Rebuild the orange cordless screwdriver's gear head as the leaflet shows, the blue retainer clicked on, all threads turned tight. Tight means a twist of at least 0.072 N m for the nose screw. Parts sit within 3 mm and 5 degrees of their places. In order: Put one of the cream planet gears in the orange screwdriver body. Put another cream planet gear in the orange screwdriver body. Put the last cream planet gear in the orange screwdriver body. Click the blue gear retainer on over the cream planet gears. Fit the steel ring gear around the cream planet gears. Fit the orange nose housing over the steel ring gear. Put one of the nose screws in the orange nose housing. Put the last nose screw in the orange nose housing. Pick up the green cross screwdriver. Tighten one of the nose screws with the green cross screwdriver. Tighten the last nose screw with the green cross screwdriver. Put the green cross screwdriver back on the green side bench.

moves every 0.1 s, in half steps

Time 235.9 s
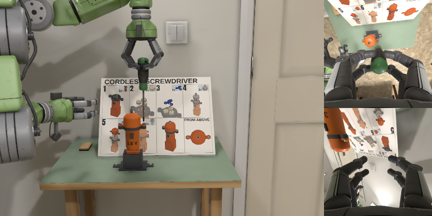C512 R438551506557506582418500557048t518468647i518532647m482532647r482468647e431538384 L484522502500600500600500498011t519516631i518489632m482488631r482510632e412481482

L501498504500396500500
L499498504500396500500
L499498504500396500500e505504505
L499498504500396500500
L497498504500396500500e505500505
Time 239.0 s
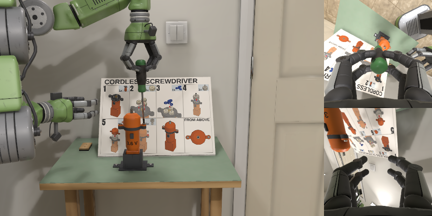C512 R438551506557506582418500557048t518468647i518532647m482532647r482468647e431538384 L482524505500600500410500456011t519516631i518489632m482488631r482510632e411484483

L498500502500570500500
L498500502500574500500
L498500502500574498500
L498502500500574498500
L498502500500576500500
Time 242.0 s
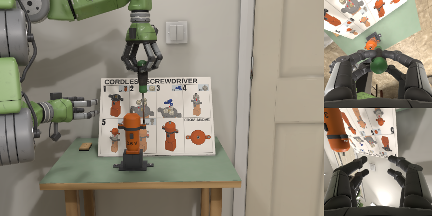C512 R438551506557506582418500557048t518468647i518532647m482532647r482468647e431539384 L483524503501600500581499441010t519515631i518489632m482488631r482510632e410475482

L496502499500582500500e496500499
Re500500500 L494502499500576500500e498508500
L494502499500550500500
Li500522486
hold
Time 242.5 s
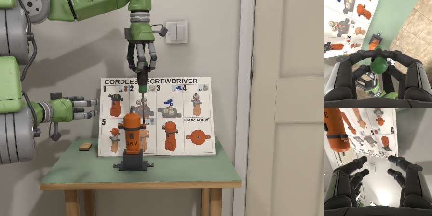C512 R438551506557506582418500557048t518468647i518532647m482532647r482468647e431538384 L483524504501600500543499410010t519515631i518489632m482489631r482510632e409476482

hold
L496502499500516500500
L496502499500530500500
L496502499500536500500
L496502499500536500500
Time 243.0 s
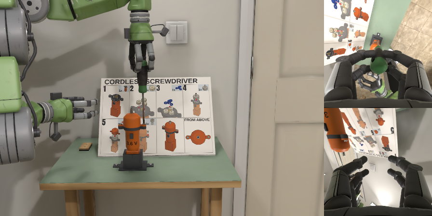C512 R438551506557506582418500557048t518468647i518532647m482532647r482468647e431538384 L483524504501600500528499404010t519515631i518489632m482489631r482510632e409475482

Re500498500 L496502499500536500500e502504500
L496502501502536500500
L494502501500536500500
L494502499500536500500
L496502499500536502500i501522485m501517488
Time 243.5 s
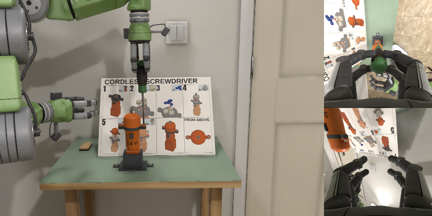C512 R438551506557506582418500557048t518468647i518532647m482532647r482468647e431538384 L482524504501600499498499400010t519515631i518488632m482489631r482510633e408475482

L496502499502534502500e502498500
L496502501500524500500
hold
L496502499
hold
hold
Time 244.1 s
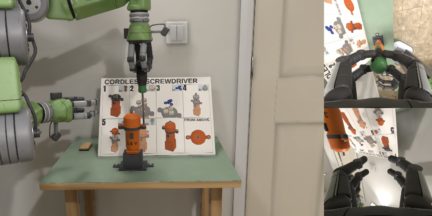C512 R438551506557506582418500557048t518468647i518532647m482532647r482468647e431538384 L482524504501600499483499401010t519515631i518488632m482489631r482510633e409474482

L496500499502494502500
L496500499502486502500
L498500500500488500500
hold
hold
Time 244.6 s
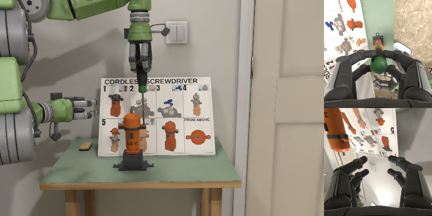C512 R438551506557506582418500557048t518468647i518532647m482532647r482468647e431538384 L482524504501600500490500401010t519515631i518488632m482489631r482510633e409475482

Li501522484m501517488r501481487
L496498499i501523483m501518487r501480486
L496498499500498500500t499485489i501524482m501519486r501479485
L496494499i501524482m501519486r501479485
L496490499500498500500i501524482m501519486r501479485
L496484499i501524482m501519486r501479485
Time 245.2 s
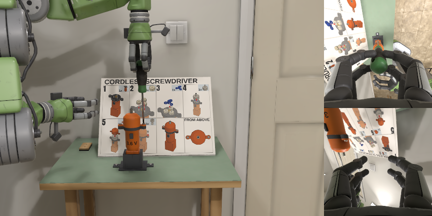C512 R438551506557507582418500557048t518468647i518532647m482532647r482468647e431538384 L482524504500600499491499400010t519515631i518489632m482489631r482510633e409475482

L498474500i501524482m501519486r501479485
L498460500502498500500
L496448499500484500500
L494440499500464498500
L489442504500436500500
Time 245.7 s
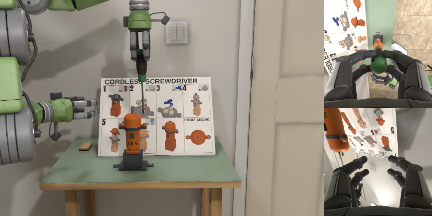C512 R438551506557506582418500557048t518468647i518532647m482532647r482468647e431538384 L482514504501600500504500400010t519515631i518489632m482489631r482510633e409468482

L482448509500412500500
L472470522500400500500
L461500528500398500500
L459524530498398500500i501524482m501519487r501479486
L461536526498396500500e474540512
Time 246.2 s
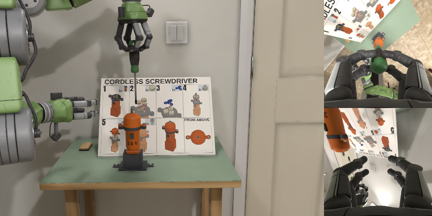C512 R438551506557507582418500557048t518468647i518532647m482532647r482468647e431538384 L475510509501600500578499438010t519515631i518489632m482489631r482510633e406472485

L465542525500396500500e474534508
Re500500500 L468544523500398500500e476532508
L468546523500398502500e474532508
R498498500e500496502 L468542523498396500500e478536509
R503500507 L467544525500396500500e474538508
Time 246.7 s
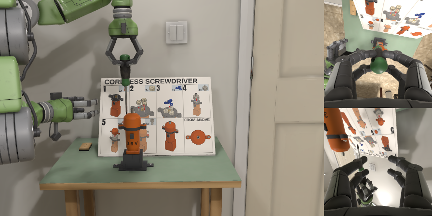C512 R438551506557506582418500557048t518468647i518532647m482532647r482468647e431538384 L467522516501600500597499525010t519515631i518489632m482489631r482510633e399481487

R509500518 L468544523500396500500
R519502530 L468544523498398500500
R526502539 L468544523498396500500e478546509
R529502543e485506516 L468544523500396500500i501524482m501519487r501479486e479544507
R529502545e478504535 L468544523500396500500i501524482m501519487r501479486e481546507
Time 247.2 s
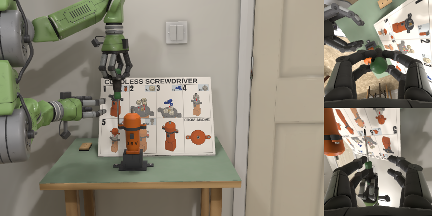C512 R444552514557506582418500557048t518468647i518532647m482532647r482468647e426540388 L459534522501600501538499593010t519515631i518489632m482489631r482510633e393493488

R529502545 L468542523500398500500i501524482m501519487r501479486
R529502543 L470540521498404500500i501524482m501519487r501480486
R524502536 L477530516500422498500i501524482m501519487r501480486
R520502528t500503500i500497500m500497500r500503500 L484518510500446498500i501524482m501519487r501480486
R513500518t500505500i500495500m500495500r500505500 L491508503500472500500i501524482m501519487r501480486
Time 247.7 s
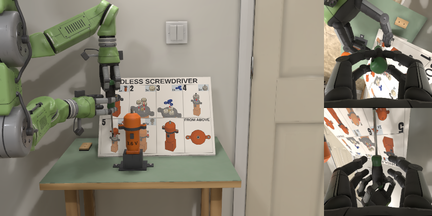C512 R451553524557506582418500557048t518468647i518532647m482532647r482468647e423541397 L454542527501600501468499595010t519515631i518489632m482489631r482510633e389504490

R506498511t500505500i500495500m500495500r500505500 Li501524482m501519487r501480486
Rt500505500i500495500m500494500r500505500 Li501524482m501519487r501480486
R500500500t500505500i500495500m500494500r500505500 Li501524482m501519487r501480486
Rt500505500i500495500m500494500r500505500 L498496500500500500500i501524482m501519487r501480486
Rt500505500i500495500m500494500r500505500 Li501524482m501519487r501480486
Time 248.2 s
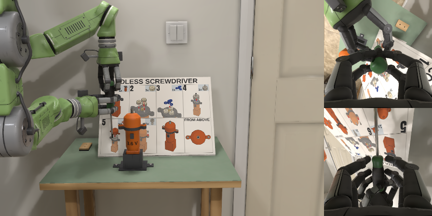C512 R452553527557506582418500557030t518477647i518523647m482523647r482477647e422541399 L453543527501600501460500592010t519515631i518489632m482489631r482510633e389504490

Rt500505500i500495500m500499500r500505500 Li501524482m501519487r501480486
Rt500505500i500495500r500501500 Li501524482m501519487r501480486
Rt500500499i500498500 L498498498i501524482m501519487r501480486
Rt500508497i500488496m500484495r500513496 Li501524482m501519487r501480486
Rt500517493i500476490m500472489r500526490 Li501524482m501519487r501480486
Rt500524489i500469484m500465483r500534483 Li501524482m501519487r501480486
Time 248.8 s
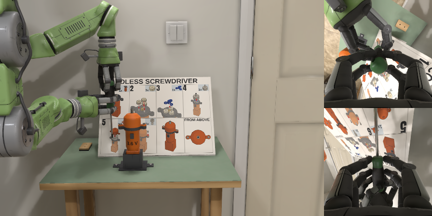C512 R452553527557507582418500557021t518482646i518518646m482521647r482480647e422541399 L453543527501600501460500592010t519515631i518489632m482489631r482510633e389504490

Li501524482m501519487r501480486
Li501524482m501519487r501480486
Rt500522490i500471486 Li501524482m501519487r501480486
Li501524482m501519487r501480486
Lt499488492i501519487m501515491r501484490
Lt500496497i500507496m500506497r500494497
Lt500501500i500499500m500499500r500501500
Lt500502500
Lt500503500i500498500m500498500r500502500
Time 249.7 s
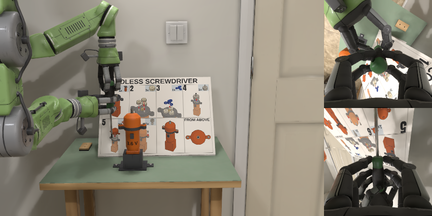C512 R452553527557507582418500557020t519482646i518518646m482521647r482480646e422541399 L453543527501600501461500592013t519517631i518488632m482488632r482510633e389504490

Lt500503500i500497500m500497500r500503500
Lt500505500i500492500m500493500r500508500
Lt500507499i500488498m500491499r500512498
Lt500503499r500509498
Li500496499
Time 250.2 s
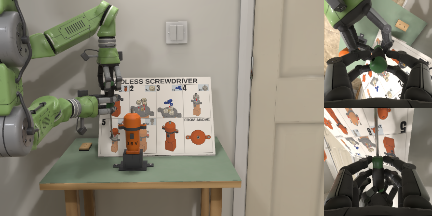C512 R452553527557506582418500557020t519482646i518518646m482521647r482480646e423541399 L453543528501600501460500592031t519523630i518477631m482479631r482522631e389504490

Lr500501499
Li500502500
L498496498t499501500i500499500m500498500r500502500
L498484498i500499500
Re500500500 L498466498e500468500
Re500500500 L496444497e500446500
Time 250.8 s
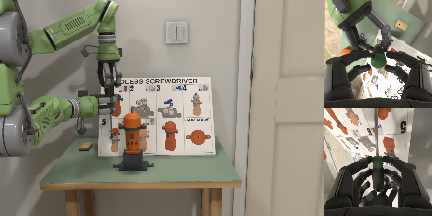C512 R452553527557506582418500557020t519482646i518518646m482521647r482480646e423541399 L453538527501600501460500592031t518523630i518476631m482476631r482524631e389501490

R500496498498502500500e500500500 L490430500e494434501
R512492504487500496500e500500502 L462444512500496500500e474444500
R525486510473498491500e499502506 L431466525500492500500e450460498
R540478515460496487500e496500522 L418488529500488500500e443480499
R548474518450492486500e497502518 L424498530498486500500e451494500
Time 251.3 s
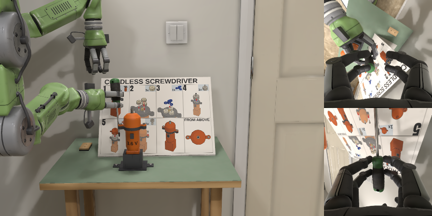C512 R459550529556521580417518554020t519482646i518518646m482521647r482480646e422541401 L440528532502600501455500589032t518524630i518476631m482476631r482524631e380490489

R558472520444488485500e501498553 L429506527498486502500e459506501
R572476518438484486500e508496572 L428508529500486502500e461512502
R585476516436480485500e520490586 L426506528500484502500
R594492497434472485500 L418506531500482502500
R599514476429466486500e523494544 L409508534500480502500e458518499
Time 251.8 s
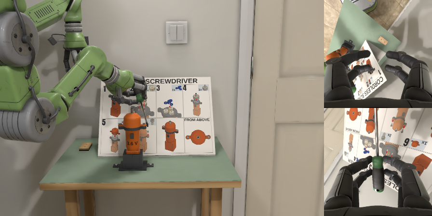C512 R480548531547556568415550518020t519482646i518518646m482521647r482481646e426539418 L420530541502600500442500582032t518524630i518476631m482476631r482524631e369492489

R595534453427460488500 L407514533500480502500
R587548441426456492500 L407520533500480502500
R580556434430450494500 L422528528500478502500
R578562432431446499500 L446534519500478502500
R573568437435442501500 L470532511500484502500
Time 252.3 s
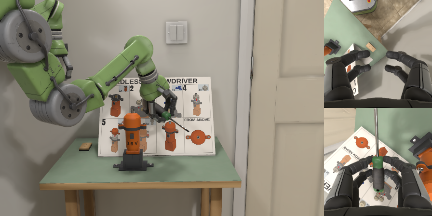C512 R502562515527588539425545451020t519482646i518518646m482521647r482481646e440534431 L401537548501600500428501569032t518524630i518476631m482476631r482524631e359498488

R566578444438440506500 L487524504500488502500
R550590458443440513500 L496514499
R537594472448438518500
R519588483459446515500
R508576491472462512500
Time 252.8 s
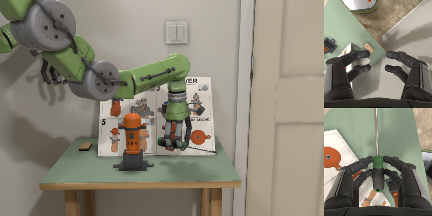C512 R512586506503600504460505409020t519482646i518518646m482521647r482481646e457522444 L401540548500600500425500567032t518524630i518476631m482476631r482524631e359501488

R499562496485478508500
R496546499
R496532497
R496520497500500498500
R498512498
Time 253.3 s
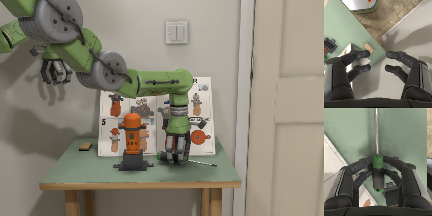C512 R512596506500600500466500406020t519482646i518518646m482521647r482481646e461517449 L401540548500600500425500567032t518524630i518476631m482476631r482524631e359501488

R498506500
hold
hold
hold
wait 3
R499496496
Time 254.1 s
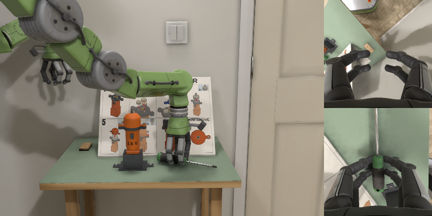C512 R512597506500600500466500406020t519482646i518518646m482521647r482481646e461517449 L401540548500600500425500567032t518524630i518476631m482476631r482524631e359501488

hold
hold
R500498500
Rt500520491i501473487m501469486r501529486
Rt500509496i500487495m500485495r500514495
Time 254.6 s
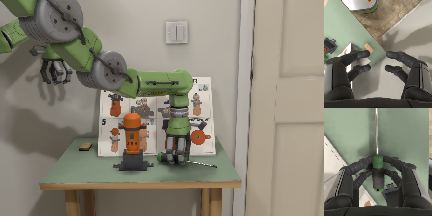C512 R512597506500600500466500406020t519482646i518518646m482521647r482480646e461517449 L401540548500600500425500567032t518524630i518476631m482476631r482524631e359501488

Rt500499500i500500501m500500501r500500501
Rt500499500i500501500m500501500r500499500
Rt500499500i500501500m500501500r500499500
Rt500499500i500501499m500501499r500499499
Rt500497499i500503499m500503499r500497499
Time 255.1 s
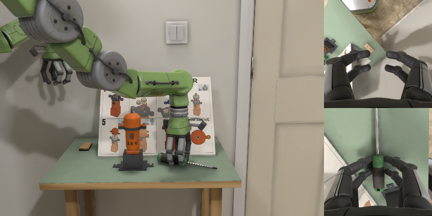C512 R512597506501600500466500406026t519479646i518521646m482524647r482478646e461517449 L401540548500600500425500567032t518524630i518476631m482476631r482524631e359501488

Rt500494500i500506500m500505499r500495500
Rm500503499
Rm500501500
Rt500498500i500502500r500498500 L500498498
R498488498t500495500i500506500m500504500r500495500
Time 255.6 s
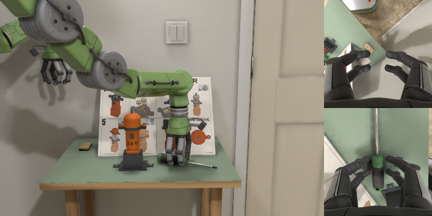C512 R512597506500600500466500406038t519473646i518527646m482527646r482473647e461517449 L401540548500600500425500567032t518524630i518476631m482476631r482524631e359501488

R498474498t500495500
R498452498m500504500
R498430498
R496416497
R496408499
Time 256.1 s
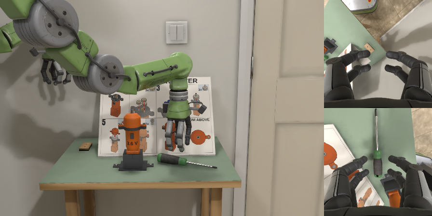C512 R512581506501600500466501406048t519468646i518532646m482532646r482469647e459519447 L401540548500600500425500567032t518524630i518476631m482476631r482524631e359501488

R498410500
R498418500
R498438498
R498456500
R500474500
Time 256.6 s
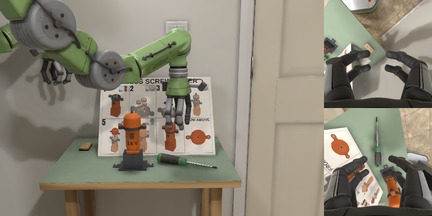C512 R511565506501600500466501406048t519468646i518532646m482532646r482469647e460516448 L401540548500600500425500567032t518524630i518476631m482476631r482524631e359501488

hold
hold
hold
hold
hold
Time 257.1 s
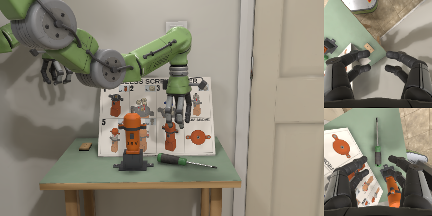C512 R512565506501600500466500406048t519468646i518532646m482532646r482469647e461516449 L401540548500600500425500567032t518524630i518476631m482476631r482524631e359501488

hold
hold
hold
hold
hold
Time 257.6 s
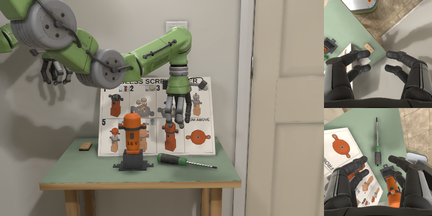C512 R512565506501600500466500406048t519468646i518532646m482532646r482469647e461516449 L401540548500600500425500567032t518524630i518476631m482476631r482524631e359501488

done
